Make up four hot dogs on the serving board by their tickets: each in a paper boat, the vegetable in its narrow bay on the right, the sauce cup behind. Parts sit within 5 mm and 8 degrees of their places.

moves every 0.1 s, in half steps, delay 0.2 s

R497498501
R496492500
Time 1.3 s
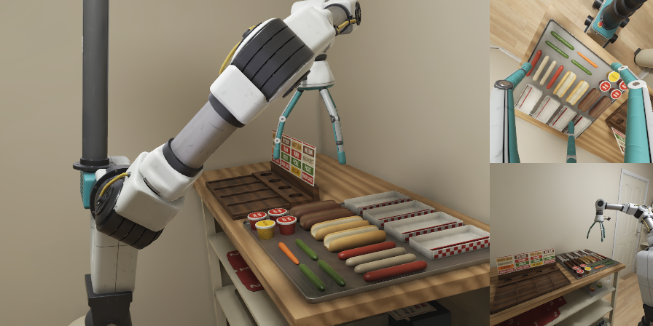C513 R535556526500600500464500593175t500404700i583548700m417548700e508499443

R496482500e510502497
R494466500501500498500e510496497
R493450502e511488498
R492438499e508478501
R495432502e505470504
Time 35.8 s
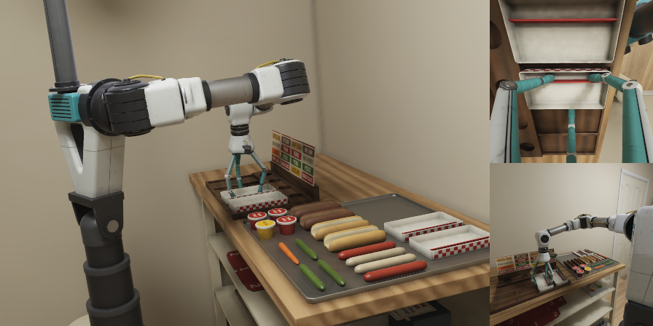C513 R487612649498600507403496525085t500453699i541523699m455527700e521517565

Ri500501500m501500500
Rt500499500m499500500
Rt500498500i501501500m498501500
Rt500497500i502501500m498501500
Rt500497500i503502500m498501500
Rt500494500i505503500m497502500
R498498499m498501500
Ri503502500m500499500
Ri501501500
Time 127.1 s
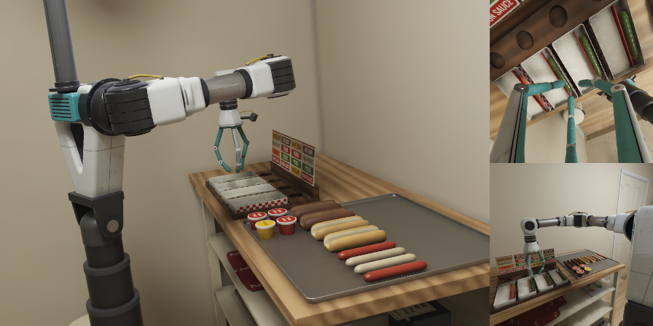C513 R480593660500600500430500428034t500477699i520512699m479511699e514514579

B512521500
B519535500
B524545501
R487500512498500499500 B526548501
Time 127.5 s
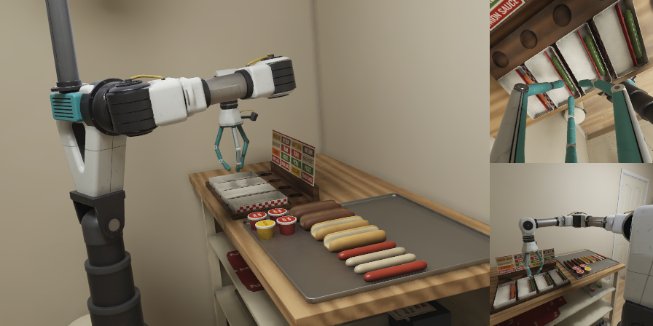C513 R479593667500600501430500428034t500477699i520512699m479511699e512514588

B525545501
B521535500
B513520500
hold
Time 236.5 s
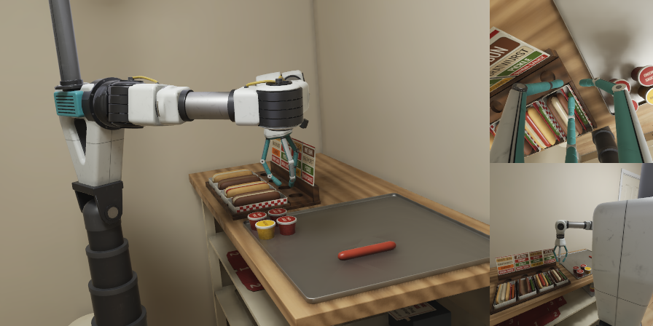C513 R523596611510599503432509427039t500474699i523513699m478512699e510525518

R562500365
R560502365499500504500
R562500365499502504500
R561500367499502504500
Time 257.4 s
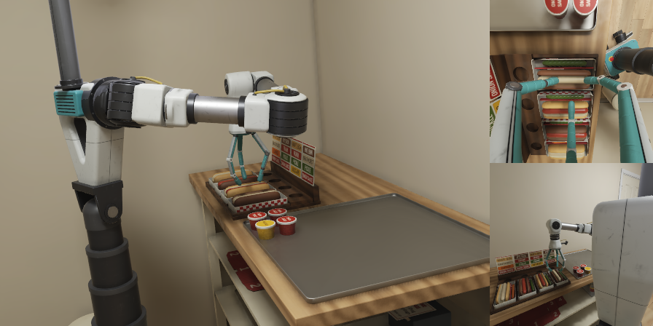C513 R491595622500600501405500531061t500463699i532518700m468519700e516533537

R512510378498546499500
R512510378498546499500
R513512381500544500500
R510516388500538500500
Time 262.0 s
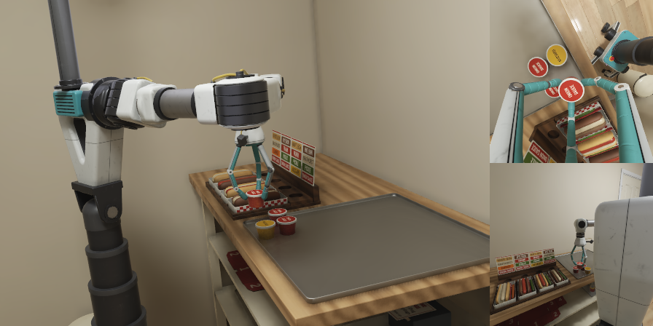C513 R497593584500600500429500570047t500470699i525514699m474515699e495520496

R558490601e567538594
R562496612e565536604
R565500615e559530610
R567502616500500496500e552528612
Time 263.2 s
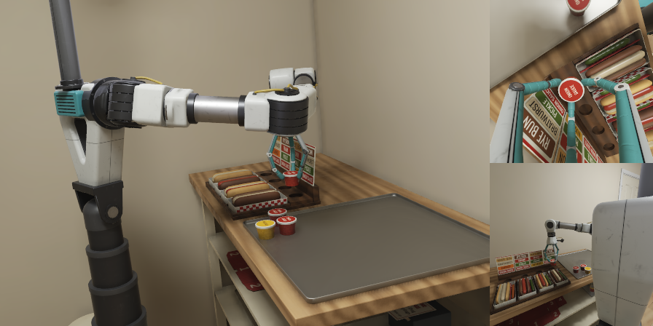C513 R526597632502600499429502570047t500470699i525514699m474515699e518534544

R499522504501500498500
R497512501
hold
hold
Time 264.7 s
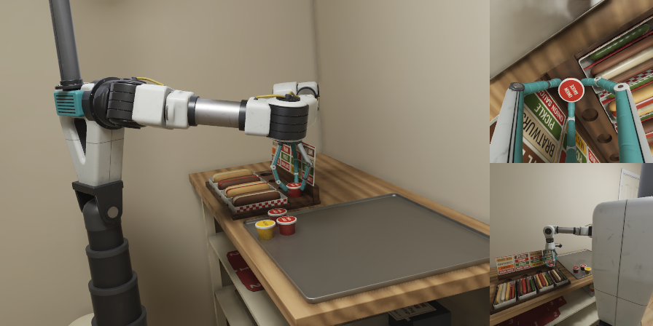C513 R527607633502600499429502570047t500470699i525514699m474515699e517537545

hold
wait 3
Rt500503499i497498499m503497499
Rt500501500i500500501m500500501
Rt500499500i501501500m499501500
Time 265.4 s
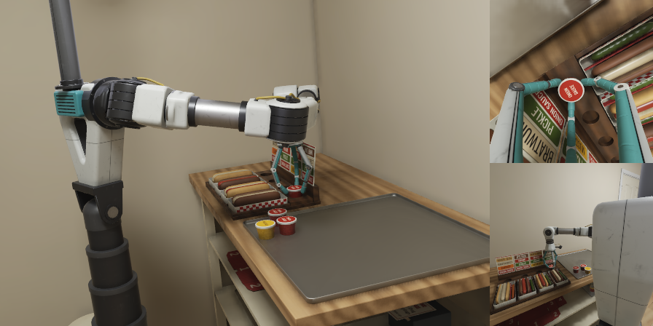C513 R527608633502600499429502570047t500470699i525514699m474515699e517538545

Rt500498500i502501500m499501500
Rt500498500m499501499
Rt500497500i503501500m498501500
Rt500497500i503502500m497502500
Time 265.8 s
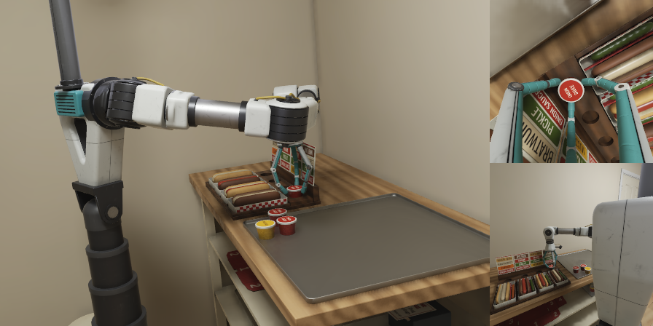C513 R527608633502600499429502570051t500467699i527515699m472516699e517538545

hold
Ri503502500m498501500
Rt500499500
R498488499
R498470499
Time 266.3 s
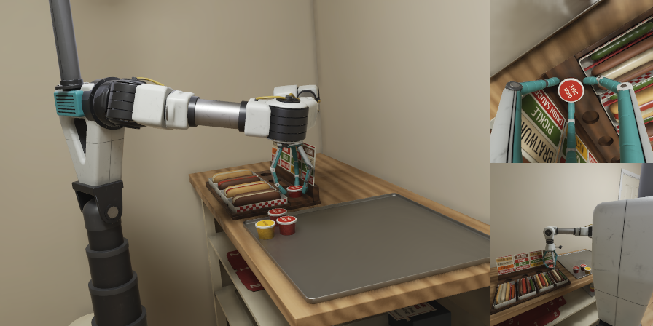C513 R527608633502600499429502570059t500464699i531518699m469518699e517538545

R494450489m499501500
R485438471
R475442441
R464458409
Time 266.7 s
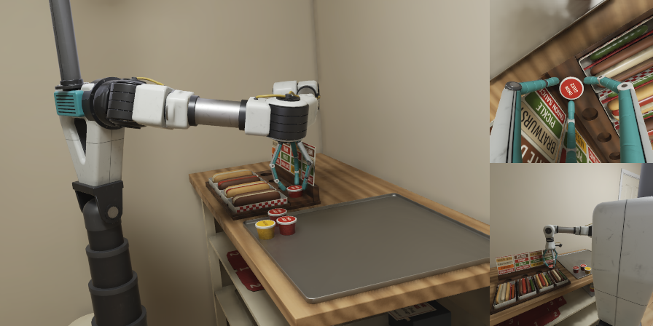C513 R527602632502600499429502570060t500464699i532518699m468518699e517536544

R457476383499500502500
R449492369
R449500365
R448504367501500503500
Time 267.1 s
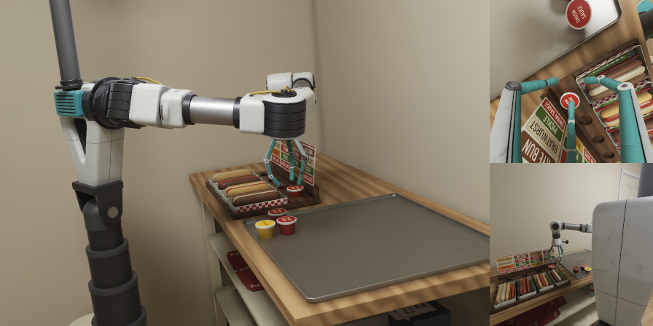C513 R521597615502600500429502570060t500464699i532518699m468519699e513532528

R452506373
R455512387
R464518409
R474522439499500502500
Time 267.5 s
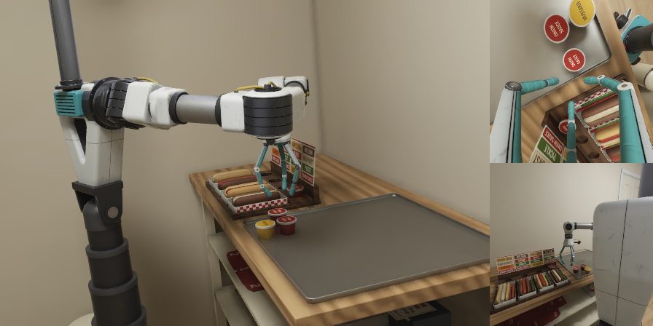C513 R513599594501600500429501570060t500464699i532518699m468519699e503526506

R484522464
R490516481499500502500
R493510491
R496504494
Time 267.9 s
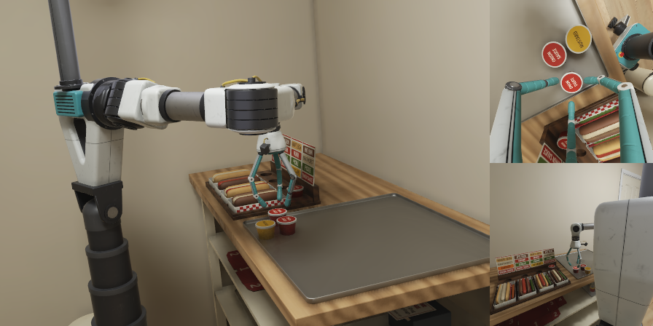C513 R510603586501600500429500570060t500464699i532518699m468519699e498522499

hold
hold
hold
hold
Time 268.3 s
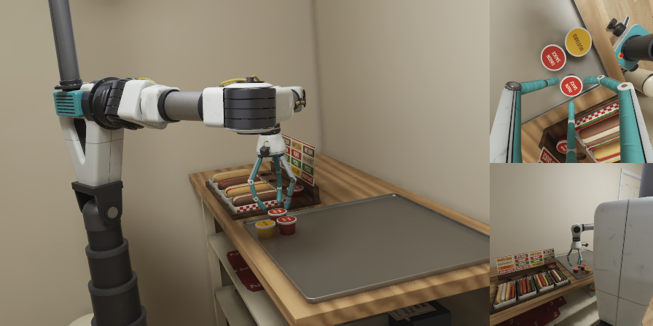C513 R510603585500600500429500570060t500464699i532518699m468519699e497522498

R497512501
R497526503
R497534503
R497532501
R497520501
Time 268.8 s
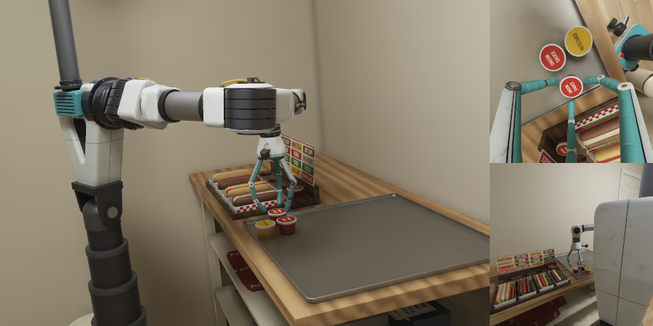C513 R510607586500600500429500570060t500464699i532518699m468519699e498523499

hold
hold
hold
hold
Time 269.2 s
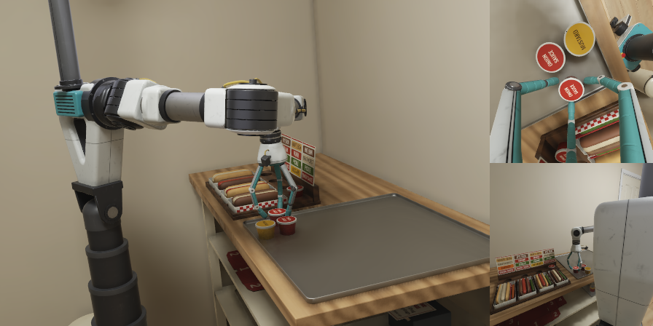C513 R510610586500600500429500570060t500464699i532518699m468519699e498523499

Rt500504500i496498500m504498500
hold
Ri496498500m504498500
Rt500504500i496498500m504498500
Rt500502500
Rt500505499i492495498m508495498
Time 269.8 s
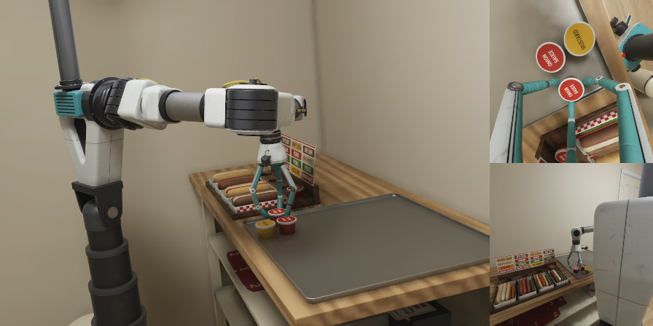C513 R510610586500600500429500570051t500469699i527516700m472517699e498523499

R497492501t500505499i492495498
R497480501t500507499i491495498m509494498
R497462501
R496444499
R496432500
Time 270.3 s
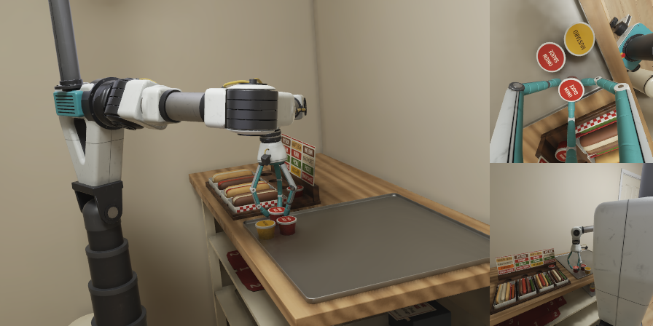C513 R510607586500600500429500570047t500470699i525515699m474515699e498523499

R496428499
R496438500
R497460501
hold
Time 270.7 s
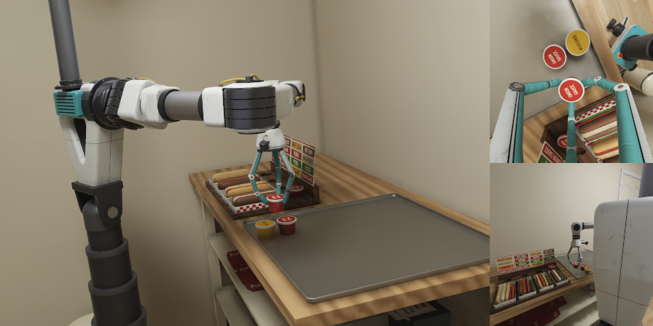C513 R510597586500600500429500570047t500470699i525515699m474515699e497522498

hold
hold
hold
R497484514
R498472533
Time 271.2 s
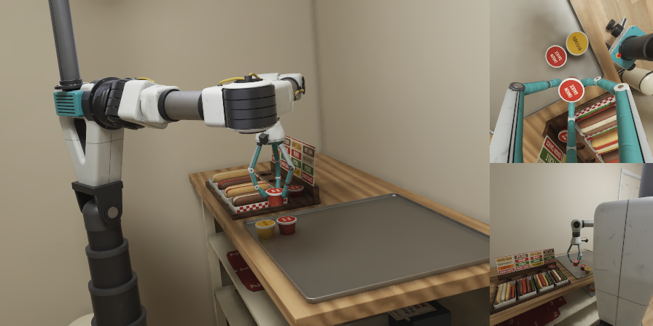C513 R510595586500600500429500570047t500470699i525515699m474515699e497521498

R499468564
R499474592e557526582
R499484615
R500492630498500499500
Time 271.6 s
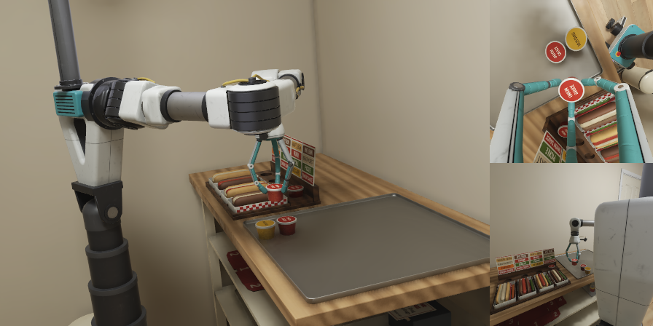C513 R510591592500600500429500570047t500470699i525515699m474515699e503525506

R501496637499500497500i494495499
R500500639499500497500
R500500641
R498500640499500497500
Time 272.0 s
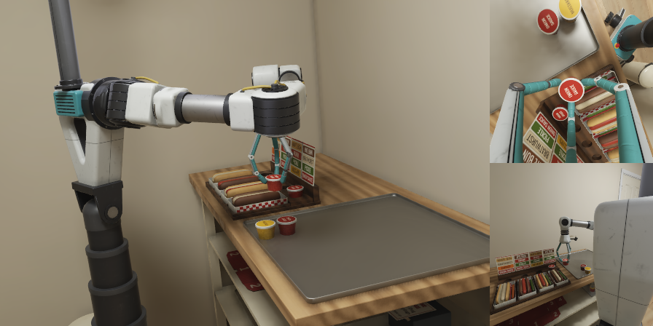C513 R511591612500600499429501570047t500470699i525514699m474515699e514530528

R500500641
R500500641
R500500641
R500498639501500496500
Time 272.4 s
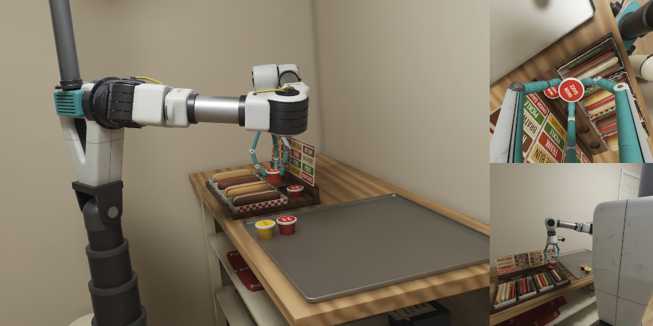C513 R512591635501600498429502570047t500470699i526514699m474515699e519534553

R500500639500500496500
R500500639
R500504639
R499512632
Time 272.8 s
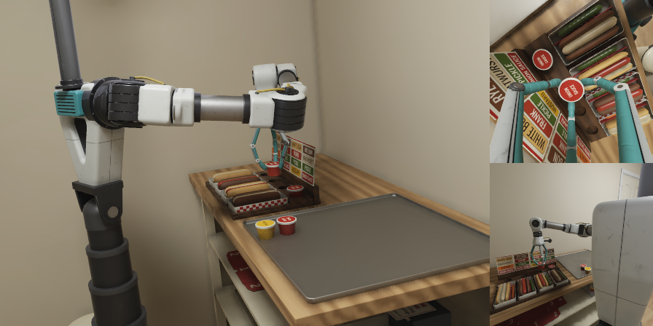C513 R512592658502600498429503570047t500470699i526514699m474515699e518534576

R500530611i493496498m506495499
R500542585
R500548551
R497542525
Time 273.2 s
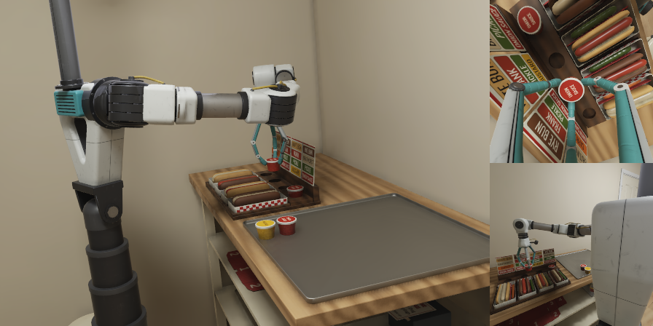C513 R513595679502600497429504570047t500470699i525514699m474515699e513535594

R497530507501500498500
R496520500
hold
hold
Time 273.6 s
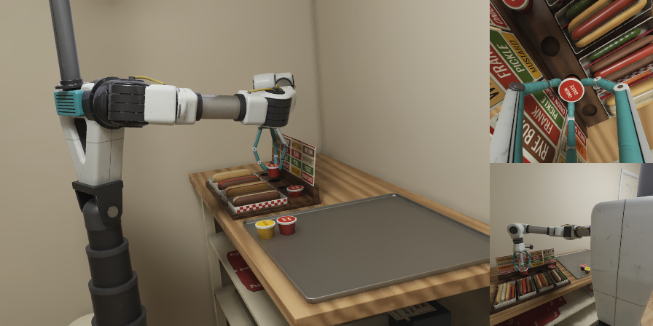C513 R513601683503600497429504570047t500470699i525514699m473515699e511537596

hold
R498498499
hold
hold
hold
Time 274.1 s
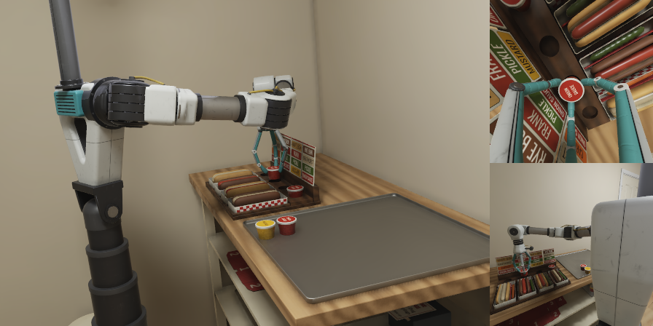C513 R513603683503600497429504570047t500470699i525514699m473515699e511538596

R496510500
R496522500
R496528500
R497526501
R497516501
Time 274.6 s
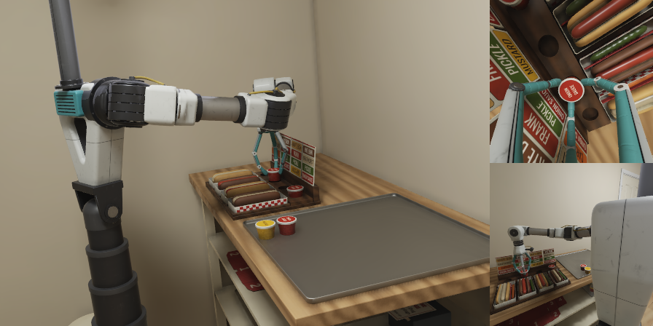C513 R513606683503600497429504570047t500470699i525514699m473515699e511539596

Ri495495499m507495498
hold
R496498499502500501500
hold
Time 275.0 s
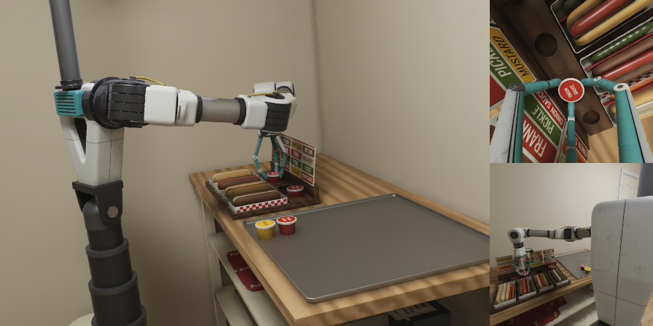C513 R513608683503600497429504570047t500470699i526514699m474515699e511540596

hold
hold
Rt500503499i497498499m503498499
Rt500501500i500500501m500500501
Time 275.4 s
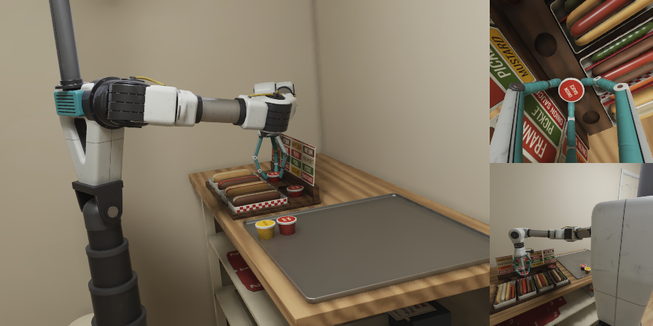C513 R513608683502600498429503570047t500470699i526514699m474515699e511540595

Rt500499500i501500500m499500500
Rt500498500i502501500m499501500
Rt500497500m499501499
Rt500497500i503501500m498501500
Rt500497500i505503500m496502500
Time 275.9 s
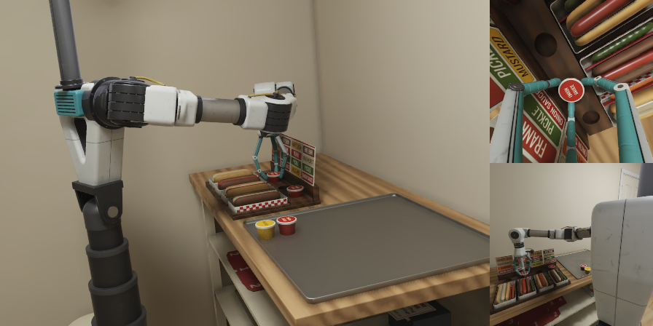C513 R513608683502600498429503570051t500468699i527515700m472516699e511540595

R497498501t500497500i504503500
hold
hold
R497488501
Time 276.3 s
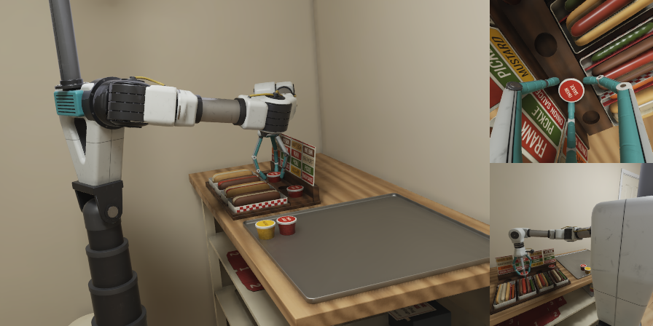C513 R513608683502600498429503570060t500464699i532518700m468518699e511540596

R496470499
R495450490
R492436469
R492440437
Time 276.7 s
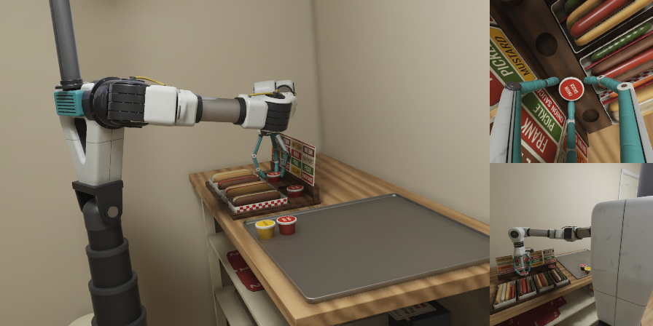C513 R513605683502600498429503570061t500463699i532518700m468518699e511539595

R488456403
R486476375
R484490361
R484496357
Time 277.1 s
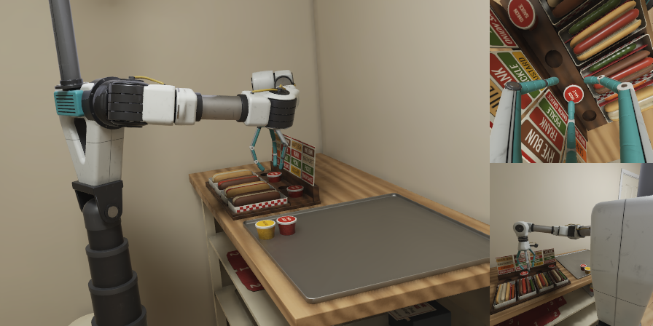C513 R512597670503600499429503570061t500463699i532518700m468518699e516537583

R482498356499500502500
R480500355
R482500356
R481500358499500502500e490484353
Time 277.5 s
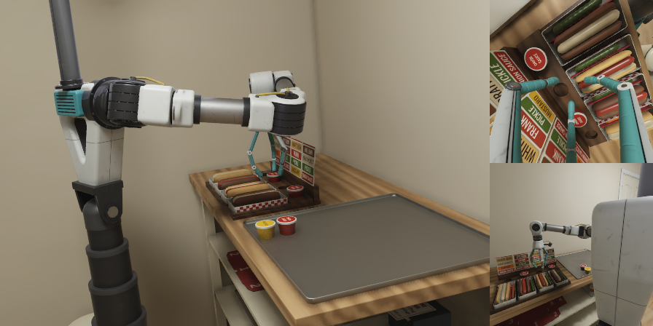C513 R509597647503600499429502570061t500463699i532518700m468518699e518537561

R481500358
R481500358
R482500356
R482500356499500502500
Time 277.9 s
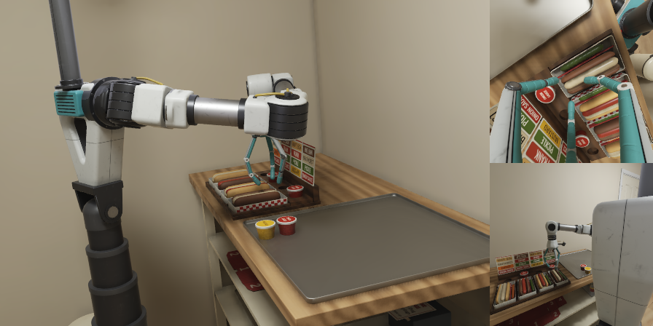C513 R507598624502600500429502570061t500463699i532518700m468518699e516534537

R482500356
R481500358
R481500358499500502500
R483500359
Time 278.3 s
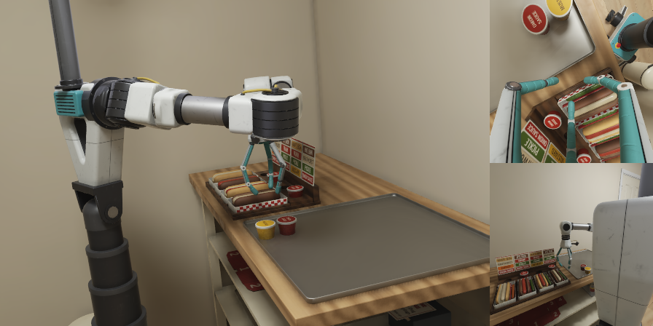C513 R505598601502600500429501570061t500463699i532518700m468518699e507528512

R483502359499500502500
R482504367
R484510380499500502500
R486514407e407448428
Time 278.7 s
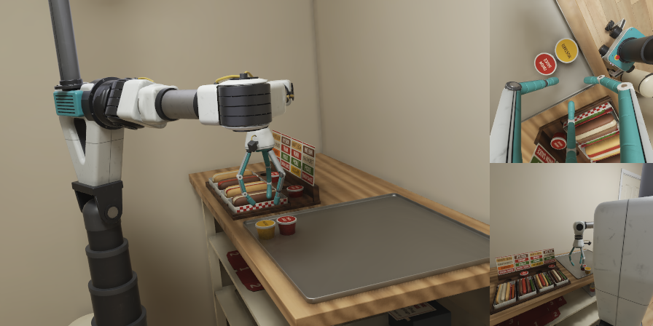C513 R502599578501600500429501570061t500463699i532518700m468518699e490517491

R490520436
R495520462
R497516480
R497510490500500500500
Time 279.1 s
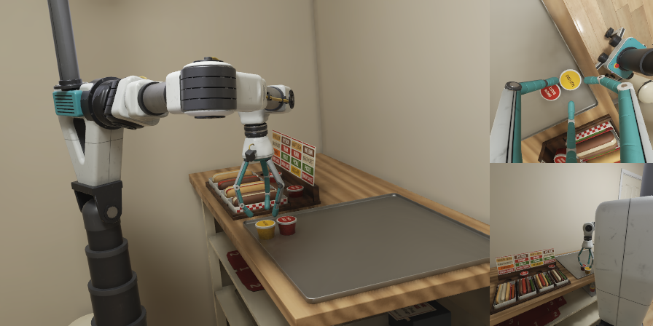C513 R501602565500600500429500570061t500463699i532518700m468518699e478510481

hold
R496500499
hold
hold
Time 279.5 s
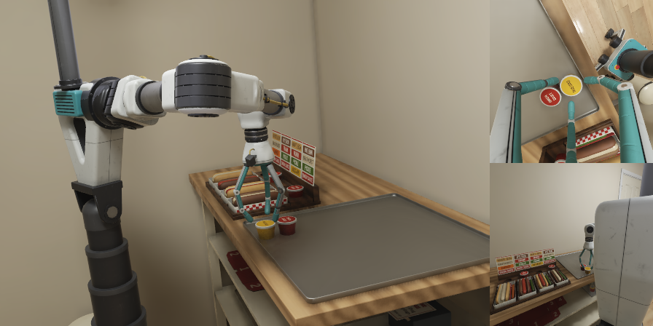C513 R500603563500600500429500570061t500463699i532518700m468518699e477509481

R497498501
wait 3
R499512502
R499526504
R499534504
R499532504
R497522501
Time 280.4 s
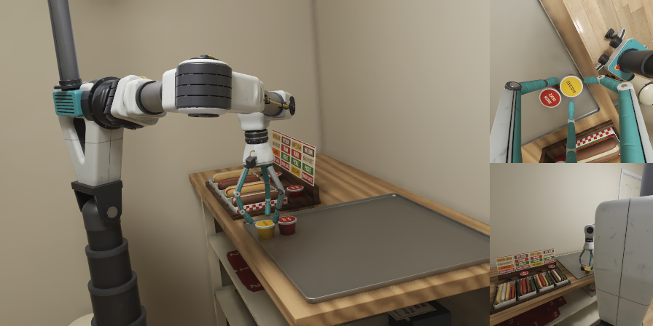C513 R501606564500600500429500570061t500463699i532518700m468518699e478510481

hold
hold
hold
hold
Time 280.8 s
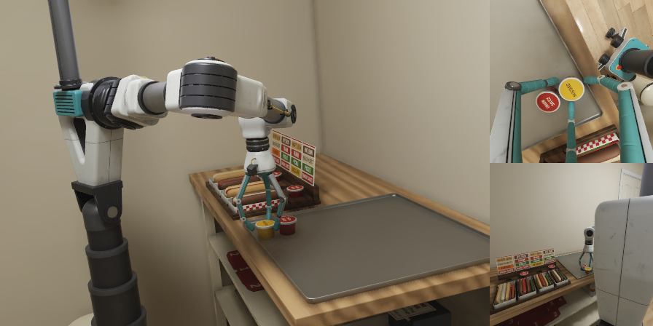C513 R501610564500600500429500570061t500463699i532518700m468518699e479510482

Rt500504500i495498500m504498500
hold
Rt500504500i495497500m504498500
Rt500504500i497498500m504498500
Rt500502500i496497499m504498499
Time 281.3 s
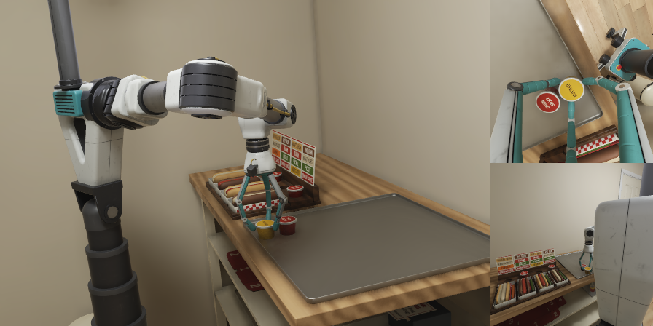C513 R501610564500600500429500570052t500467699i528516700m472516699e479510482

Rt500506499i491495498m509495498
R497490501m508495498
R497478501t500507499i491495498m508495499
R497462501
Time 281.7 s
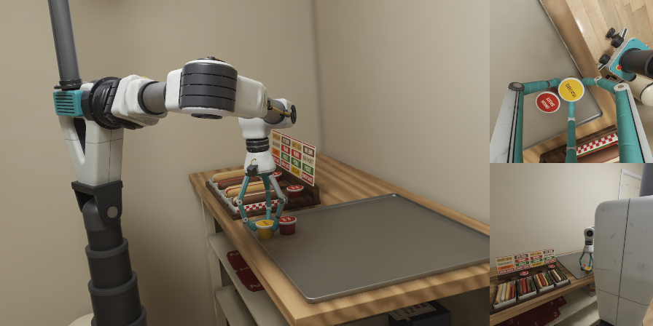C513 R501610564500600500429500570047t500469699i525515699m474515699e479510482

R496444500
R496434500m508495498
R496430500
R496440500
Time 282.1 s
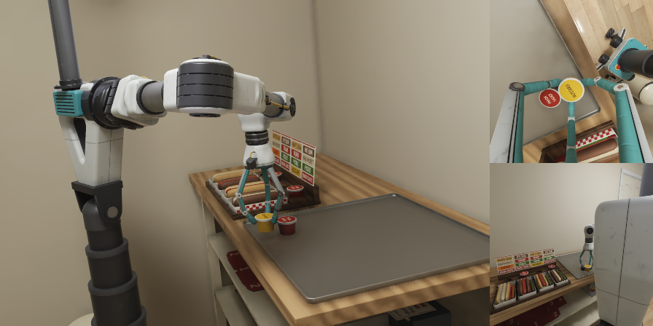C513 R501602564500600500429500570047t500470699i525515699m474515700e477509481

hold
R497480501
hold
hold
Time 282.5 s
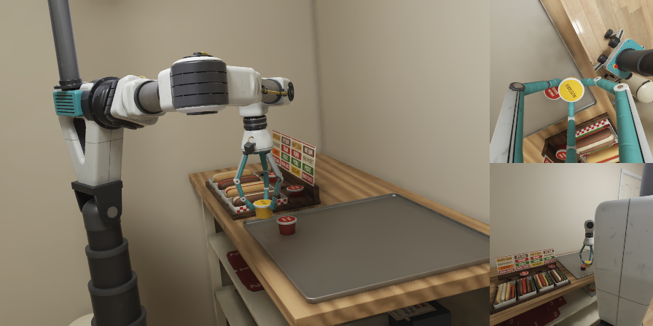C513 R501595564500600500429500570047t500470699i525515699m474515699e475508480

hold
R501484515
R504472534
R510468564
R516474587
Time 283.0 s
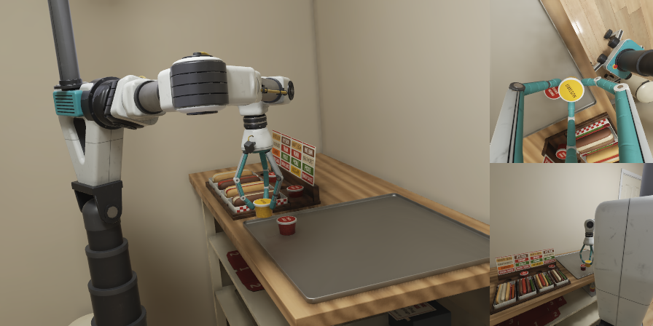C513 R501594565500600500429500570047t500470699i525515699m474515699e477509481

R520484610i493494498m507495498
R523492626
R523498635
R524500640
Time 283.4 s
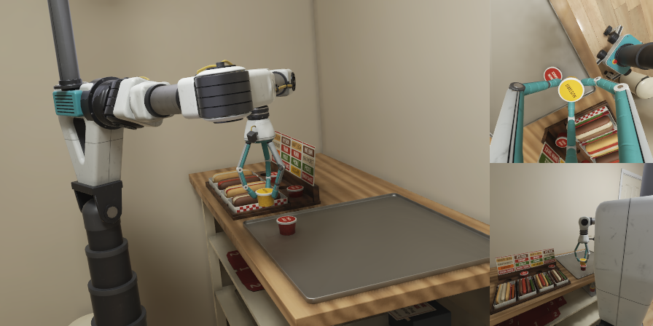C513 R504590578500600500429500570047t500470699i525514699m474515699e493518494

R524500640499500497500e587558638
R522500639
R523498637
R523498637
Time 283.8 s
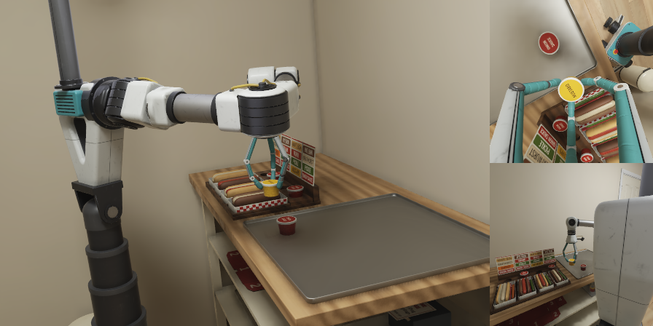C513 R508591601500600499429500570047t500469699i526514699m474515699e509529517

R523500637499500497500
R523500637
R523500637
R525500636
